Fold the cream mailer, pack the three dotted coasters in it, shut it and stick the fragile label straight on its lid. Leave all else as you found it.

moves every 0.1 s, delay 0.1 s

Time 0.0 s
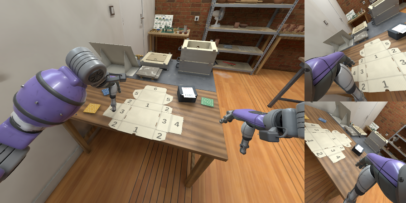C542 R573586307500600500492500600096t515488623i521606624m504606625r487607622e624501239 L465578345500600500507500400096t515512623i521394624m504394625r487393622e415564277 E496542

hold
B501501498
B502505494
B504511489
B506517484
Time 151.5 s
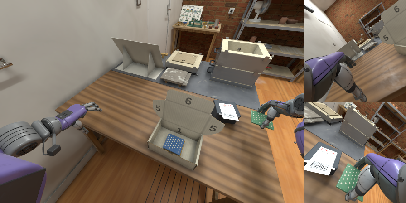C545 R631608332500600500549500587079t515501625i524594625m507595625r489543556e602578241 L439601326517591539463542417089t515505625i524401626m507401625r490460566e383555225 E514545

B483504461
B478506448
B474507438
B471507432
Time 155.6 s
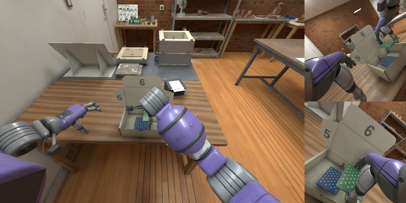C545 R497609341500600502505498600079t516501625i524594625m507595625r489543556e551581270 L439601326517591539464542417089t515505625i524401626m507401625r490460566e383555225 E514545

R484540506e499486512
R496541504e505491508
R501532502e506494506
R502520500e505495505
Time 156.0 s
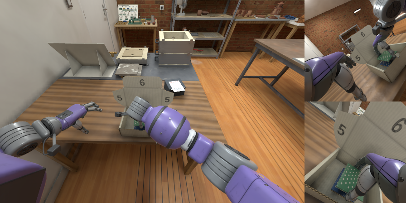C545 R490626343500600500506500600079t514501625i524594626m507595625r489543556e551577274 L439601326517591539463542417089t515505625i524401626m507401625r490460566e383555225 E514545

R501509500e503497503
R501503500
hold
hold
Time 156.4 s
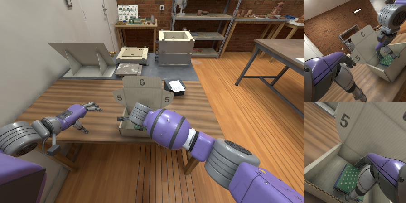C545 R491629344499600500505500600079t514501625i524594626m507595625r489543556e552576275 L439601326517591539463542417089t515505625i524401626m507401625r490460566e383555225 E514545

Rt501511501i500494501m500494500 Lt500497499i500505500m500505500
Rt501500500i500500501m500499500e500496503 Lt500492499i500511500m500511500
Rt500499500i500501500m500501500 Lt500491499i500510500
Rt500499500i500502500m500502500 Lt500497500i500504500m500505500
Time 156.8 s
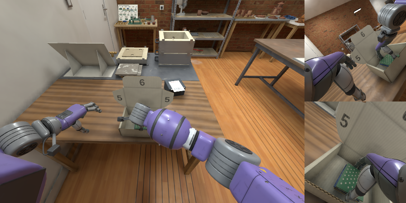C545 R491630344500600500505500600082t515499625i524595626m507596625r489543556e552575276 L439601326517591539463542417073t515498624i524410626m507410625r490460566e383555225 E514545

Rt499499500m500502500 Lt500499500
Lt500491501i500504500m500504500r500500499
Ri500501500 Lt500498500i500501500m500501500r500501500
Rt500499500i500502500m500502500r500499504 Lt500494500i500502500m500504500r500501500
Rt501498500r500499505 Lt500502500i500499500m500499500r500500501
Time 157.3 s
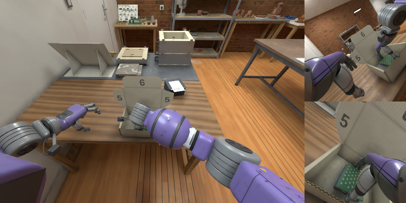C545 R491630344499600500505500600085t514498625i524598626m507598625r489543556e552575276 L439601326517591539463542417065t515493625i524413626m507413625r490460566e383555225 E514545

Rt501498500r500499505e502496504 Lt500501500
R500485500t501498500r501499505e507483512
R500460501r501499505e512469520
R505448496500496497500e518468517
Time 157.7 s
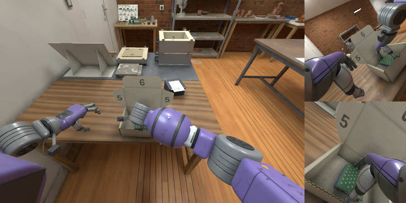C545 R491625344499600501505499600089t515495625i524599626m507599625r490541563e555568280 L439601326517591539463542417066t515494625i524413626m507413625r490460566e383555225 E514545

R513449488501489493500r500499502e526474511
R521458481502482490500e534478505
R527471476503477487500e539481500
R530479474503475485500e541481496
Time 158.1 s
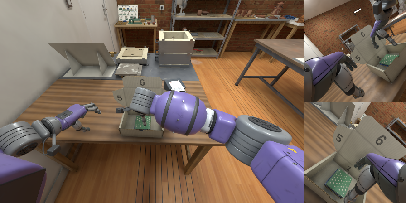C545 R497605338510599505486497599089t515495625i524599626m507599625r490540566e569558283 L439601326517591539463542417066t515494625i524412626m507413625r490460566e383555225 E514545

R530483473503474485500e540482493
R527485477505474486500e537481491 L502499501504504503500
R524489483509475487500e535484489 L506498503512511509500
R520493490513475489500e532488486 L510498504518517514500
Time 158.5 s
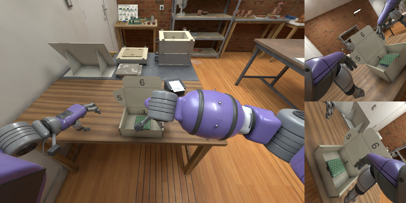C545 R510598328526594520449496586089t515495625i524599626m507599625r490540566e585551279 L439601327516589542458545421066t515494625i524412626m507413625r490460566e383555226 E514545

R515498497515476491500e529494484 L511498504520519515500
R512499501517477493500e527497482 L510497505520519515500
R511501502517478494500e527499480 L509498505519518515500
R512501503518478494500e526499478 L510498505520518514500
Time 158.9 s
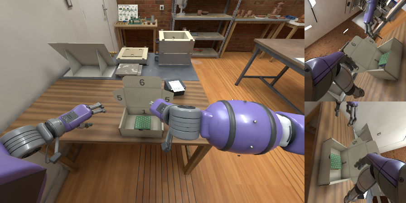C545 R516596328526582551422487561089t515495625i524599626m507599625r490540566e598549271 L444599330511576564429551451066t515494625i524412626m507413625r490460566e381553229 E514545

R512502503518477494500 L509498505520518514500
R513502503518477494500 L509498505519519515500
R513502504518478494500 L509499505519519515500
R512502504517478494500 L508498506519518514500
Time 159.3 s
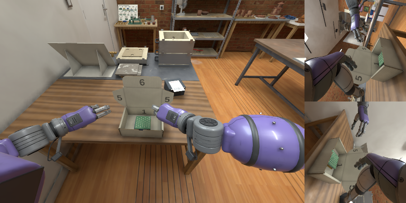C545 R521595330510562577405483527089t515495625i524599626m507599625r490540566e608549260 L448598332517558580410542489066t515494625i524412626m507413625r490460566e381551235 E514545

R512501505518477494500 L508498507519518514500
R513501505518477494500 L508498507520518515500
R513502505518477494500 L508498507519518515500
R511502511516480494500 L508499513517516513500
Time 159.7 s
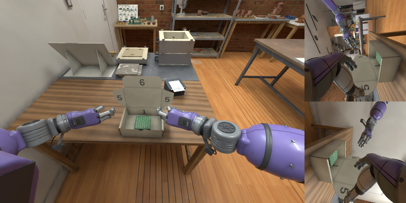C545 R526595333486540591401490489089t515495625i524599626m507599625r490540566e613555249 L452596335530537588405519524066t515494625i524412626m507413625r490460566e381550244 E514545

R509503522511485495500 L507500523513512509500
R505502530508489497500 L506500530509509507500e509511528
R502502537 L506500537505505504500e513519527
R499501538501498500500 L506500539e516522527
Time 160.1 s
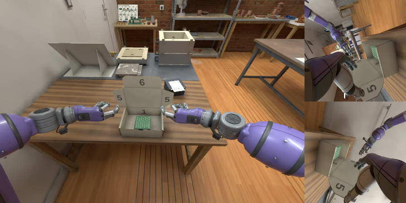C545 R529596343469526591405500468089t515495625i524599626m507599625r490540566e608563252 L455596346541526588409500542066t515494625i524412626m507413625r490460566e384554256 E514545

R498499525 L505500527500500500500
R499500508
hold
L500498499
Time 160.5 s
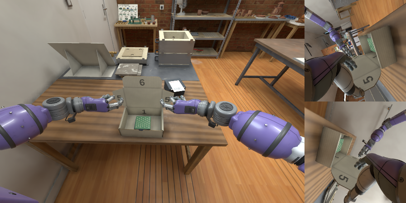C545 R528596352468526591406500467089t515495625i524599626m507599625r490540566e604563256 L457596355541526587409500543066t515494625i524412626m507413625r490460566e387558260 E514545

R500500500
hold
L499500501
R501500501
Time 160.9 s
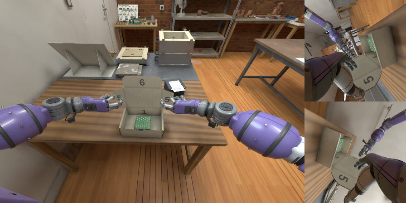C545 R528596352468526591405500467089t515495625i524599626m507599625r490540566e604563256 L457596355541526588409500542066t515494625i524412626m507413625r490460566e387558260 E514545

hold
hold
L500499500
hold
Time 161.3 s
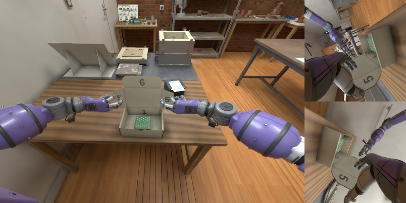C545 R529596352468526591405500467089t515495625i524599626m507599625r490540566e604563256 L457596355541526588409500542066t515494625i524412626m507413625r490460566e387558260 E514545

R498500502t500503500i500496500m500494500 L501500503
R496500507t500509500i500490500m500489500 L502501508
R494500511t500509499i500490499m500489500 L503501511
R493500512t500507499i500497499m500495500 L504500512
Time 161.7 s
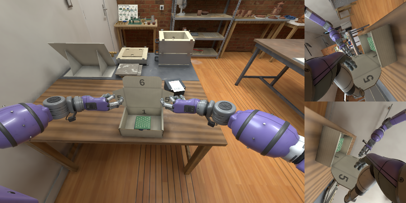C545 R528596354469526591405500467076t515501625i524592626m507591625r490540566e602563259 L457596357541526588409500542066t515494625i524412626m507413625r490460566e389559263 E514545

R494501511t500502499i500498500m500498500 L504500512
R494500511t500502500i500497500m500498500 L504500512
R494500512i500498500m500499500 L504501512
R494500512 L504501512
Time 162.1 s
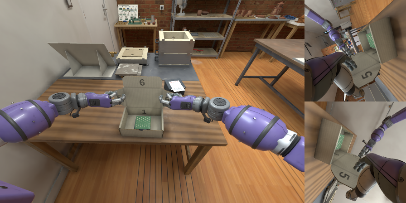C545 R525596359468526591405500467067t515506624i524587625m507587625r490540566e598564263 L459596362541526588409500542066t515494625i524412626m507413625r490460566e392562267 E514545

R492500509500501500500 L507500509500499500500
R488501505500503500500 L511499505500497500500
R488501501500506500500 L511500500500494500500
R493500497500510500500 L507500496500490500500
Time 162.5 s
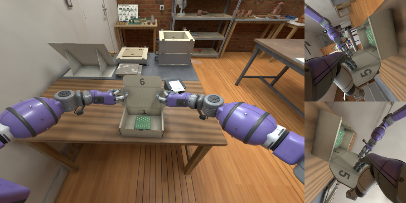C545 R521596363471526592405500470067t515505624i524587625m507587625r490540566e595564265 L462596366538526589408500540067t515495625i524412626m507413625r490460566e393563268 E514545

R495500495500513500500 L504500494500487500500t500495500i500501500m500502500r500500499
R496499494500514500500m499501500 L503500493500486500500t501486500i500505500m499506499r500500497
R495499494500515500500t500504500 L504500493500485500500t501477499i499509500m499510499
R494500494500515500500t500505500 L505500494500485500500t502477499i499508500m500510499r500500497
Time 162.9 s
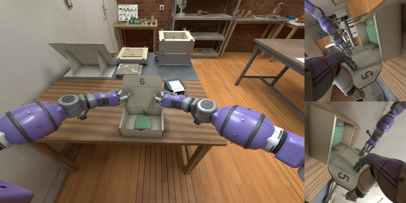C545 R520596361489526596401500489070t515503624i524587625m506587625r490540566e597561266 L463596364520526595402500521064t514494624i524415626m506415625r490460565e391562264 E514545

R493500495500515500500t500506500 L507501494500486500500t501484499i500506499r500500497
R493500495500514500500t500508501 L508501493500486499500t501509500i501492500m500491501r500500503
R491501494500514500500 L508501494500485499500t501514500
R490501495500515500500t501509501m501500500 L508501494499486500500t501514500
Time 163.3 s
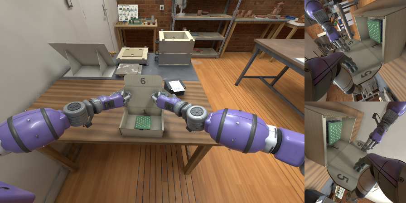C545 R519596359510526596401500511070t514503624i524587625m506588625r490540566e594560269 L465596362499525597400500499056t514489624i524417626m506418625r490460564e391562264 E514545

R490500496500515500500e483505510 L509500494499486500500t502507500m500497500
R489501495500515500500e481506510 L509500495500485500500
R491501496500511500500 L508500496500488500500t501498500
R495501497499506500500 Lt501495500
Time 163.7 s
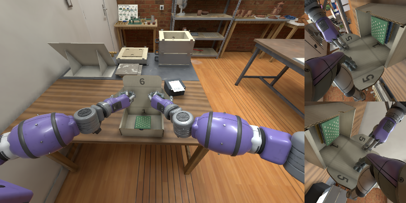C545 R515596357530525592405500531066t514507624i524587625m507588625r490540566e587562273 L467596359479526594402500478074t515502624i524412626m506413625r490460566e395567267 E514545

Lt501494500m500498500
Rt502504500 Lt500493500
Rt502503500
Rt502502500 Lt500493501
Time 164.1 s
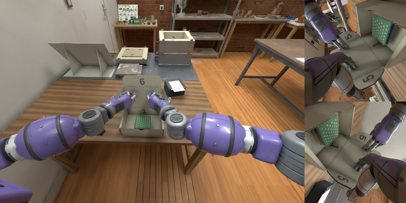C545 R515596357533526591406500534064t514509625i524587625m507588625r490540566e587562273 L468596359477526594403500476071t516498624i524412626m506412625r490460566e395568267 E514545

Rt502501500 L501501500
R499500500500499500500t501500500i500495500m500496500 L501500499500501500500t500493501m500501500
R499500499500497500500i500494500m500495500 L501500498500503500500
R500500498500495501500t501500500i500494500m500495500 L501500498500505500500t500493500
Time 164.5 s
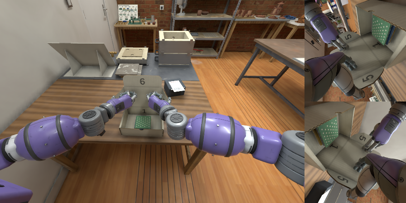C545 R515596356532526591406501533063t515508624i524585625m507586625r490540566e587562273 L468596359478526594403500477069t515496624i524412626m506412625r490460566e395567266 E514545

R500499498500494501500t501500500i500495500m500495500 L501500497500505500500
R500499498500494500500t501500500i500495500m500495500 L501499497500505500500t500494500
R499499498501494500500t500501500i500495500m500495500 L501499498500505500500
R499499498501494500500i500495500m500495500 L501499498500506500500
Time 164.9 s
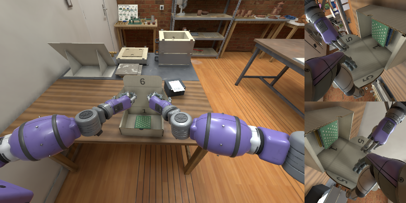C545 R514596356524526594403500525058t516506624i524578625m507579625r490540566e590561271 L468596358485526595401500484065t516492624i524412626m506412625r490460566e393565265 E514545

R499499498500494500500i500495500m500495500 L501499497500506500500t499497500
R499499498500494500500i500495500m500495500 L500499497500505500500
R500499498500494500500i500495500m500495500 L500499498500505500500t499498500
R499499498500494500500t499501500i500496500m500495500 L500499498500505500500
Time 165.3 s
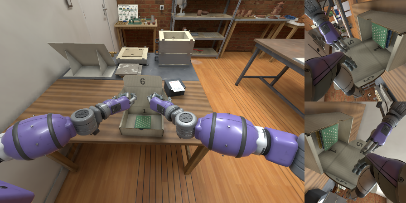C545 R514596355515526595401500516052t516506624i524572625m507573625r490540566e593560269 L469596356493526596400500493065t516492624i524412626m506412625r490460566e391562264 E514545

R499498498500495500500i500496500m500495500 L500499497500505500500t499499500
R499499498500495500500i500496500m500495500 L501499497500505500500
R499499498500494500500i500496500m500495500 L501499497500505500500
R500499499500495500500i500496500m500495500 L501499498500504500500t498499500
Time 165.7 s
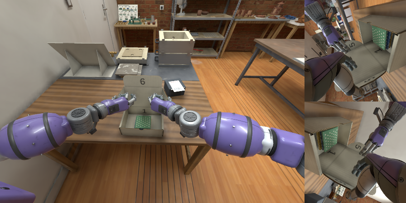C545 R513595354507526596400500507047t515505624i524567625m507567625r490540566e595559268 L469595356500526597400500500065t516493624i524412626m506412625r490460566e390561263 E514545

R500499500500497500500i500495500m500495500 Lt498499500
Ri500495500m500495500 L500500499500501501500t498499500
Ri500495500m500495500 Lt499499500
Ri500495500m500495500 L500500500500500500500
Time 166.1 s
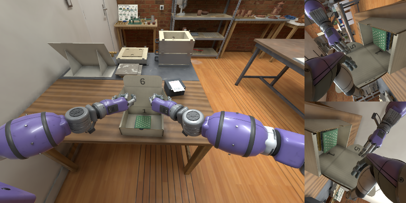C545 R513595354503526597400499503041t515505624i524561625m507561625r490540566e595559268 L469595355503526597400500504066t515493624i524412626m506412625r490460566e390560263 E514545

Ri500495500m500495500 Lt499499500
Ri500495500m500495500
Ri500495500m500495500
Ri500495500m500495500
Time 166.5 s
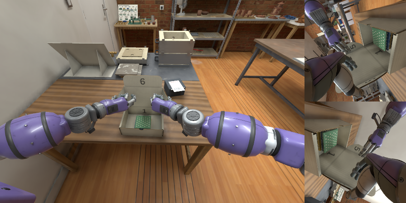C545 R513595354503526597400500504035t515505624i524555625m507555625r490540566e595559268 L469595355503526597400500504067t515494624i524412626m506412625r490460566e390560263 E514545

Rt500508500i499499499m500499499 Lt500499500
Rt500512500i499498498m499499498r500500498
Rt500517499i499497498m499498497r500500497
Rt500514499i499497499m499497498r500500497
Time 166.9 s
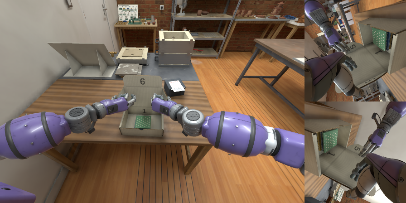C545 R513595354503526597400500504026t515511624i523551624m506552624r490540565e595559268 L469595355503526597400500503067t515494624i524412626m506412625r490460566e390560263 E514545

Rt500514499i499494499m500493499r500500497
Rt500512499i499494500m500493500r500500497
Rt500511498i499494499m500494499r500500497
Rt500511498i499494498m500495499r500500497
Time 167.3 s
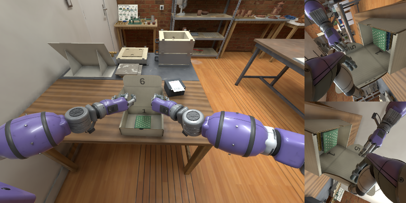C545 R513595354503526597400500504007t515523624i522546624m506544623r490540561e595559268 L469595355503526597400500503067t515495624i524412626m506412625r490460566e390560263 E514545

Rt500510498r500501497
Rt500509499
Rt501510498r500501498
Rt501511498i500501501r500501499 Lt500498500
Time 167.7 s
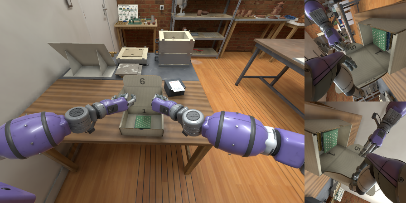C545 R513595354503526597400500504000t515526623i521540622m506541622r490541557e595559268 L469595355503526597400500503067t515495624i524412626m506412625r490460566e390560263 E514545

Rr500501499
Rr500502499 Lt501497500
Rt500509498i499498499m499498499
Ri499497499
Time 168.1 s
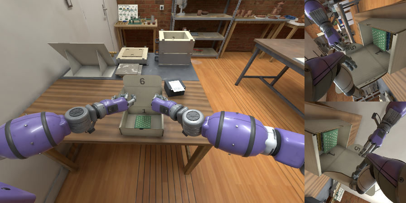C545 R513595354503526597400500504000t516528623i522542623m506542623r490543556e595559268 L469595355503526597400500503067t515494624i524412626m506412625r490460566e390560263 E514545

hold
Lt500498501
hold
hold
Lt500497500
